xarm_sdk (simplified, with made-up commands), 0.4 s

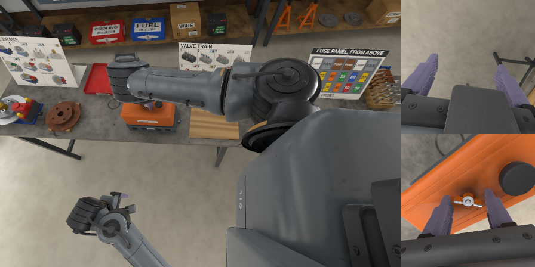R 496 -519 193, 1 0 -100, -94 35 0, 52. L 463 -8 277, 0 0 -100, 0 -100 0, 94. Base. Head -85 68. Camera 165 -57 993, 3 -37 -93, -100 -9 0
right.set_servo_cartesian([496.0, -518.9, 193.3, -179.8, 0.3, -110.8])
right.set_gripper_position(469)
left.set_servo_cartesian([462.8, -7.7, 276.8, -180.0, 0.0, 0.0])
left.set_gripper_position(850)
base.move(0.0, 0.0, 0.0)
head.move(-85.0, 68.0)

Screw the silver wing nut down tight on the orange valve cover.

right.set_servo_cartesian([496.2, -519.3, 192.7, -179.3, 0.0, -58.6])
left.set_servo_cartesian([462.6, -7.7, 276.6, -180.0, 0.0, 0.0])
